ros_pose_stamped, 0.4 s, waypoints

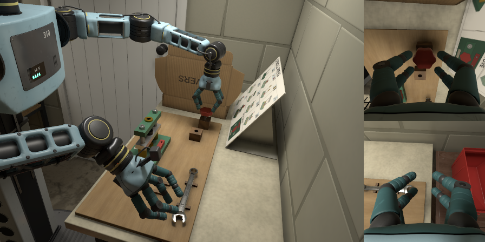R 533 -287 993, 76 -9 -65, -11 -99 0, 29, tips 19 -22 131, 19 23 131, -19 23 131, -19 -23 131. L 614 251 961, 0 0 -100, 98 -18 0, 46, tips 19 32 131, 19 -30 131, -19 -30 130, -19 30 131. Base. Camera 563 -669 1443, -4 85 -52, 99 9 7
right_pose: {position: {x: 0.5333, y: -0.2871, z: 0.9926}, orientation: {x: 0.906, y: -0.050, z: 0.420, w: 0.024}}
right_gripper: {position: 0.0289}
right_thumb: {thumb_x: 0.0188, thumb_y: -0.0225, thumb_z: 0.1308}
right_index: {index_x: 0.0186, index_y: 0.0226, index_z: 0.1312}
right_middle: {middle_x: -0.0186, middle_y: 0.0227, middle_z: 0.1306}
right_ring: {ring_x: -0.0186, ring_y: -0.0225, ring_z: 0.1310}
left_pose: {position: {x: 0.6138, y: 0.2506, z: 0.9612}, orientation: {x: -0.768, y: -0.641, z: 0.001, w: 0.000}}
left_gripper: {position: 0.0456}
left_thumb: {thumb_x: 0.0186, thumb_y: 0.0318, thumb_z: 0.1310}
left_index: {index_x: 0.0186, index_y: -0.0300, index_z: 0.1306}
left_middle: {middle_x: -0.0186, middle_y: -0.0297, middle_z: 0.1305}
left_ring: {ring_x: -0.0186, ring_y: 0.0296, ring_z: 0.1305}
base: {forward: 0.0000, left: 0.0000, turn_left: 0.000}

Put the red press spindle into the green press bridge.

right_pose: {position: {x: 0.5332, y: -0.2871, z: 0.9927}, orientation: {x: 0.906, y: -0.050, z: 0.419, w: 0.025}}
right_gripper: {position: 0.0290}
right_index: {index_x: 0.0186, index_y: 0.0228, index_z: 0.1312}
right_middle: {middle_x: -0.0186, middle_y: 0.0222, middle_z: 0.1306}
right_ring: {ring_x: -0.0186, ring_y: -0.0229, ring_z: 0.1310}
left_pose: {position: {x: 0.6136, y: 0.2506, z: 0.9436}, orientation: {x: -0.768, y: -0.641, z: 0.000, w: -0.001}}
left_gripper: {position: 0.0488}
left_thumb: {thumb_x: 0.0186, thumb_y: 0.0320, thumb_z: 0.1311}
left_index: {index_x: 0.0186, index_y: -0.0329, index_z: 0.1309}
left_middle: {middle_x: -0.0186, middle_y: -0.0327, middle_z: 0.1310}
left_ring: {ring_x: -0.0186, ring_y: 0.0325, ring_z: 0.1308}
